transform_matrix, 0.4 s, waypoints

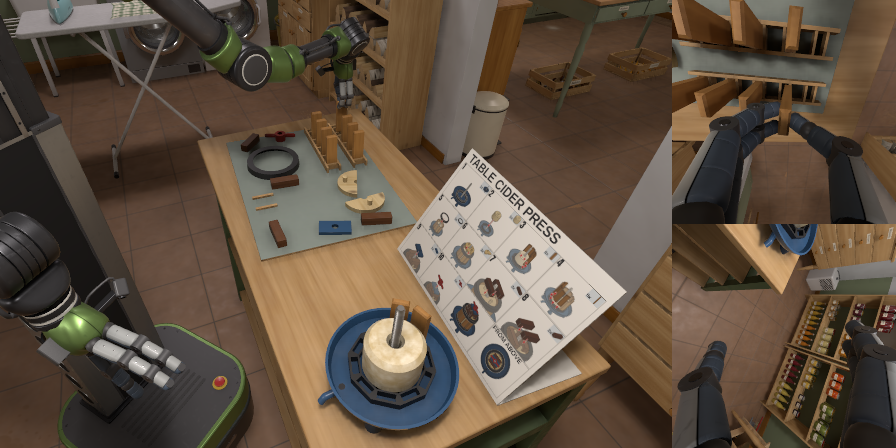R 458 -169 220, 76 10 -64, 63 9 77, 126, tips 0 -75 146, 12 74 147, -12 74 147. L 216 823 139, 0 0 -100, -74 67 0, 5, tips 0 12 144, 12 -10 146, -12 -10 146. Base. Camera 818 -306 773, -36 65 -67, 87 49 1
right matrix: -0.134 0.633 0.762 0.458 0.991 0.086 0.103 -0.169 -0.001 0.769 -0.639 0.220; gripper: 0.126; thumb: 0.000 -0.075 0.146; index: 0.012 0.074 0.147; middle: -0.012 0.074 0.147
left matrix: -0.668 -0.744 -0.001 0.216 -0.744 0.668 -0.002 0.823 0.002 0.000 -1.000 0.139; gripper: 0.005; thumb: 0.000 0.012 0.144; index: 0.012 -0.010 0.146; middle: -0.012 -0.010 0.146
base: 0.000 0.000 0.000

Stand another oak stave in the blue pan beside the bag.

right matrix: -0.134 0.633 0.763 0.458 0.991 0.086 0.104 -0.169 0.000 0.770 -0.638 0.220
left matrix: -0.737 -0.676 -0.005 0.245 -0.676 0.737 -0.001 0.789 0.005 0.003 -1.000 0.237; gripper: 0.000; thumb: 0.000 -0.019 0.125; index: 0.012 0.013 0.133; middle: -0.012 0.015 0.133
